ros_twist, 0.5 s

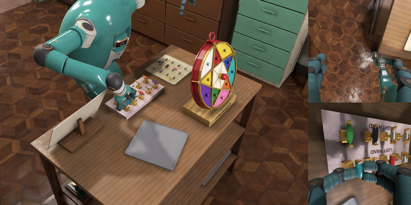R 422 -357 57, -5 46 -89, 13 88 45, 8, tips 0 -12 128, 12 13 131, -12 13 131. L 362 379 211, 1 0 -100, 0 -100 0, 126, tips 0 75 145, 12 -74 147, -12 -74 147. Base. Camera 1063 -1255 1090, -35 64 -68, 87 50 2

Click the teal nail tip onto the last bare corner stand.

right_twist: {linear: {x: 0.002, y: 0.015, z: -0.003}, angular: {x: 0.19, y: -0.02, z: 0.00}}
right_gripper: {position: 0.000}
right_thumb: {thumb_x: 0.000, thumb_y: -0.001, thumb_z: 0.002}
right_index: {index_x: 0.000, index_y: 0.000, index_z: 0.000}
right_middle: {middle_x: 0.000, middle_y: -0.002, middle_z: 0.001}
left_twist: {linear: {x: 0.000, y: 0.000, z: 0.000}, angular: {x: 0.00, y: 0.00, z: 0.00}}
left_gripper: {position: 0.126}
left_thumb: {thumb_x: 0.000, thumb_y: 0.000, thumb_z: 0.000}
left_index: {index_x: 0.000, index_y: 0.000, index_z: 0.000}
left_middle: {middle_x: 0.000, middle_y: 0.000, middle_z: 0.000}
cmd_vel: {linear: {x: 0.000, y: 0.000}, angular: {z: 0.000}}
